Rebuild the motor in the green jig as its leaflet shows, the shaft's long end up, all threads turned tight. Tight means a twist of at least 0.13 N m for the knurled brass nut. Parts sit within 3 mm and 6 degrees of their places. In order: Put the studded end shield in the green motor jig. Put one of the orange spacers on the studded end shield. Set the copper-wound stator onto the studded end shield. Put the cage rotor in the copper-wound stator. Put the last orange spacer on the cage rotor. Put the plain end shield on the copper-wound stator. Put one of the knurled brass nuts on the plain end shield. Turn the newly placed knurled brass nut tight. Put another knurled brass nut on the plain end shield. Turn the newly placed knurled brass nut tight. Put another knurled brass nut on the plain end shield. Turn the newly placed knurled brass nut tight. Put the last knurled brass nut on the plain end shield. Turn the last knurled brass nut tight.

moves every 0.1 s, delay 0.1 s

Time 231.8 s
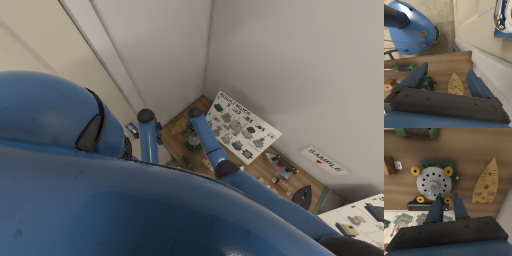C563 R504702344500600501406499535027e535635270 L448689332500600500453500588094e458650255

R500499499500441500500
R500499499500441500500
R500500500500441500500
R500500500500442500500
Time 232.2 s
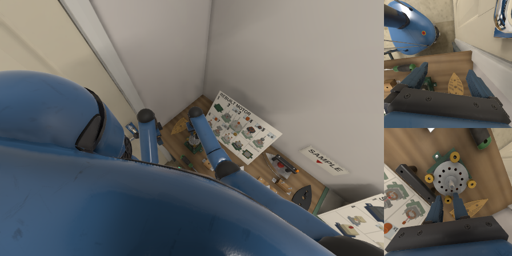C563 R504702344499600500421499439027e535635270 L448689332500600500453500588094e458650255

R499499500500442500500
R500500500500441499500
R500500500500441499500
R500500499500442500500
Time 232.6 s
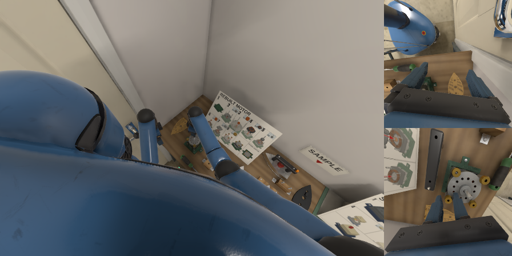C563 R504702344500600500488500401027e535635271 L448689332500600500453500588094e458650255

R500500499500441500500
R500500500500441500500
R500499500500441500500
R500500500500442500500
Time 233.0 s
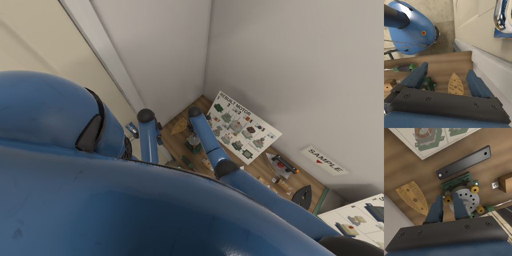C563 R504702344500600499570499429027e535635271 L448689332500600500453500588094e458650255

R500500500500442500492
R500500500500441500500
R500499500500449500482
R501500499500492500500
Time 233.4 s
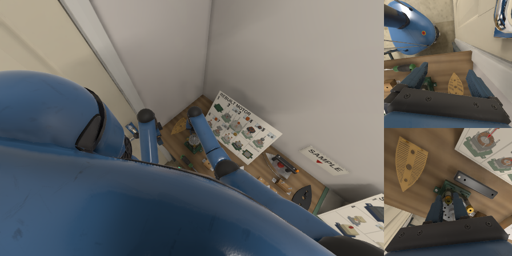C563 R504702344501600500600499506025e534635271 L448689332500600500453500588094e458650255

R501500499500536500500
R500500499500555500500
R500500499500558500500
R499500500500559500500
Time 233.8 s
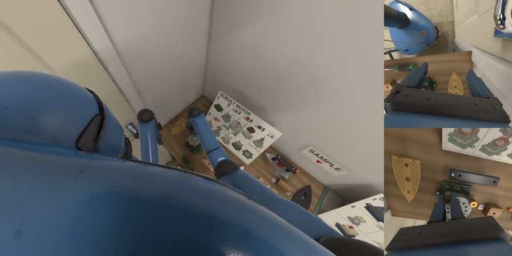C563 R504702344500600500580499440016e535635271 L448689332500600500453500588094e458650255

R499500500500559500504
R499500500500559500500
R499500500500559500500
R499500500501559500500
